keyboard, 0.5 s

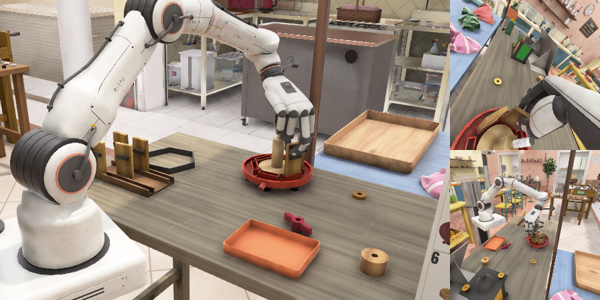R 198 460 1182, 1 100 -1, 54 -1 -84, 14, tips 21 48 176, 34 84 178, 9 84 178, -14 61 80, -31 59 72. Base. Camera 589, 1 37 93, 100 -2 0

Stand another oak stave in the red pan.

> a1 r27 z4 thumb 0 -1 0
